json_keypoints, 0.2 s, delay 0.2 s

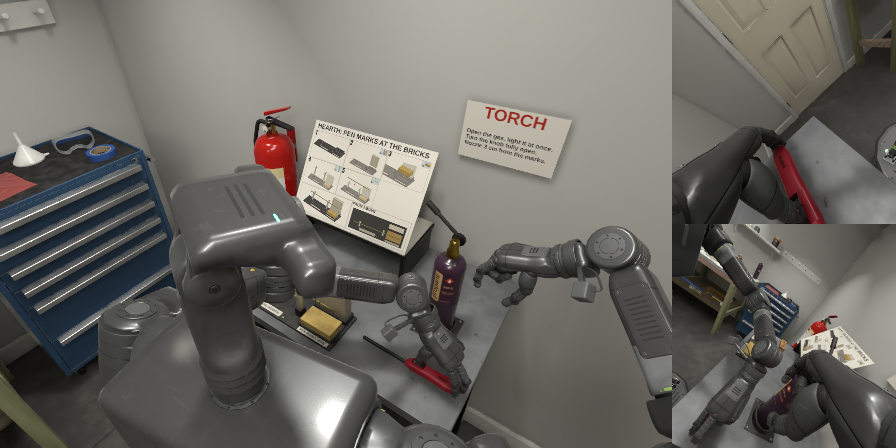R 429 -248 294, -1 26 -97, 19 95 26, 29, tips 15 16 124, 15 77 125, 6 44 74, -10 40 66, -21 39 59. L 373 -188 36, 1 0 -100, 31 95 1, 88, tips 15 4 125, 24 -99 126, 6 -99 125, -10 -40 61, -21 -40 55. Base. Camera -171 -218 867, 71 37 -61, 44 -90 -2
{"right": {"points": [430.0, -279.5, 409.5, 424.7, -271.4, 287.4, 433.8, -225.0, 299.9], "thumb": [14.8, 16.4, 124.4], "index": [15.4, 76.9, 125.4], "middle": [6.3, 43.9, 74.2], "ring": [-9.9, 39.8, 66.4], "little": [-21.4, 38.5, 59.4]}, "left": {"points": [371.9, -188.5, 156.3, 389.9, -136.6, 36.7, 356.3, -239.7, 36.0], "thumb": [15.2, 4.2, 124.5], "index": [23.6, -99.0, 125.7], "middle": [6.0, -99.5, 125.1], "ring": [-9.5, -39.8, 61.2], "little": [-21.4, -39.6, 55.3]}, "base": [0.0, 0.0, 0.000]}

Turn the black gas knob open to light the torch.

{"right": {"points": [507.3, -238.6, 437.9, 496.3, -245.7, 316.1, 505.9, -197.9, 322.4], "thumb": [14.8, 16.2, 124.4], "index": [15.3, 77.1, 125.4], "middle": [6.3, 44.0, 74.2], "ring": [-9.9, 39.7, 66.4], "little": [-21.2, 38.6, 58.9]}, "left": {"points": [350.2, -178.3, 198.5, 398.0, -137.0, 86.2, 352.2, -217.9, 75.9], "thumb": [15.1, -2.3, 125.3], "index": [23.1, -95.5, 126.0], "middle": [6.4, -96.0, 125.3], "ring": [-9.5, -40.9, 59.7], "little": [-21.3, -40.0, 54.5]}, "base": [-0.1, 0.2, 0.000]}
